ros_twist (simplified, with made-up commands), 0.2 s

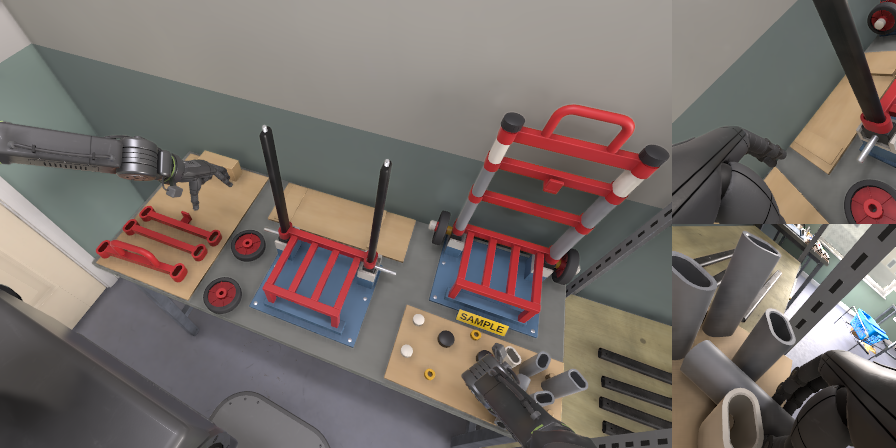R 406 -502 41, 6 -3 -100, -10 -99 2, 22, tips 13 19 104, 20 54 105, 5 53 106, -8 34 55, -18 33 50. L 496 291 224, -1 -7 -100, -98 19 0, 81, tips 12 10 103, 20 -87 105, 5 -89 106, -9 -34 55, -18 -33 50. Base. Camera 154 -222 890, 50 26 -83, 46 -89 0

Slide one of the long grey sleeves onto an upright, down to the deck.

right_twist: {linear: {x: 0.000, y: 0.000, z: 0.000}, angular: {x: 0.00, y: 0.00, z: 0.00}}
right_gripper: {position: 0.005}
right_thumb: {thumb_x: 0.006, thumb_y: 0.075, thumb_z: -0.023}
right_index: {index_x: -0.001, index_y: -0.032, index_z: -0.010}
right_middle: {middle_x: 0.000, middle_y: -0.033, middle_z: -0.010}
right_ring: {ring_x: 0.000, ring_y: 0.000, ring_z: -0.015}
right_little: {little_x: 0.004, little_y: 0.000, little_z: -0.010}
left_twist: {linear: {x: 0.000, y: 0.000, z: 0.000}, angular: {x: 0.00, y: 0.00, z: 0.00}}
left_gripper: {position: 0.081}
left_thumb: {thumb_x: 0.000, thumb_y: 0.000, thumb_z: 0.000}
left_index: {index_x: 0.000, index_y: 0.000, index_z: 0.000}
left_middle: {middle_x: 0.000, middle_y: 0.000, middle_z: 0.000}
left_ring: {ring_x: 0.000, ring_y: 0.000, ring_z: 0.000}
left_little: {little_x: 0.000, little_y: 0.000, little_z: 0.000}
cmd_vel: {linear: {x: 0.000, y: 0.000}, angular: {z: 0.00}}
